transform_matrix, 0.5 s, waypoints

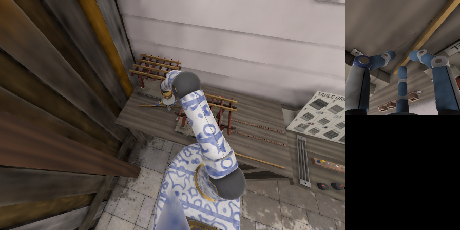R 491 340 47, 12 -5 -99, 95 28 10, 30, tips 0 -23 147, 20 11 147, -20 12 147. Base. Camera 3 170 825, 47 14 -87, 29 -96 0
matrix: -0.277 0.954 0.117 0.491 0.958 0.284 -0.050 0.340 -0.081 0.098 -0.992 0.047; gripper: 0.030; thumb: 0.000 -0.023 0.147; index: 0.020 0.011 0.147; middle: -0.020 0.012 0.147
base: 0.000 0.000 0.000

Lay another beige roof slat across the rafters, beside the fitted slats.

matrix: -0.252 0.968 0.015 0.481 0.968 0.252 -0.012 0.424 -0.015 0.011 -1.000 0.062; index: 0.019 0.012 0.147
base: 0.000 -0.001 0.000
